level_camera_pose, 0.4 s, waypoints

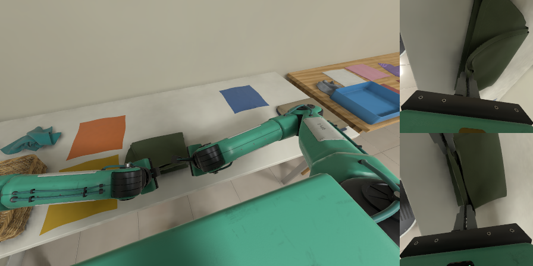R -48 557 307, -38 83 40, -21 -50 84, 3. L -180 562 261, 8 84 54, -31 -49 81, 5. Base. Head -18 50. Camera 628, 0 77 64, 100 0 0
R488639327462583540479450584003 L455641315508584554469451581005 B500500500 E500500

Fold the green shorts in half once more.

R490646322462581545481446582000 L457647310507582557469447579000
